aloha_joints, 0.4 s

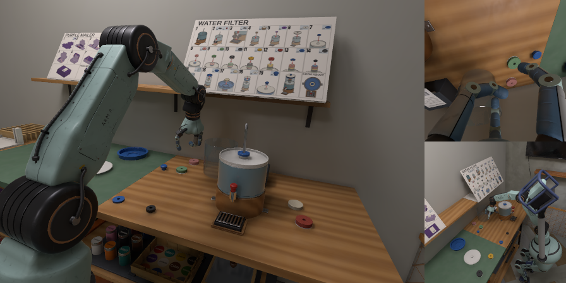R joints 3 21 84 9 50 -58, 580 4 164, 24 11 -97, 61 76 23, 66, tips 0 15 123, 46 27 149, -47 27 148. Torso joints 165. Base. Camera -274 -387 484, 90 32 -29, 34 -94 5
[0.045, 0.373, 1.465, 0.163, 0.881, -1.013, 0.46, 0.000, 0.015, 0.123, 0.046, 0.027, 0.149, -0.047, 0.027, 0.148, 0.165, 0.000, 0.000, 0.000]

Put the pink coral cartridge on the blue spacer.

[-0.054, 0.579, 1.269, 0.077, 0.763, -0.726, 0.48, 0.000, 0.025, 0.112, 0.045, 0.026, 0.148, -0.044, 0.025, 0.147, 0.165, 0.000, 0.000, 0.000]
